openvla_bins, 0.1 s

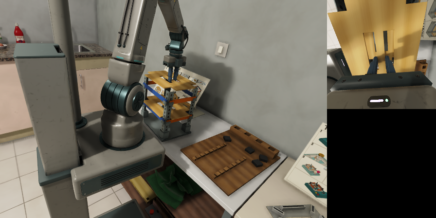R 47 -158 957, -11 88 47, 84 -17 51, 21. Base. Camera 604, 11 -88 -47

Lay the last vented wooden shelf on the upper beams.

128 130 129 128 128 128 0 128 128 128
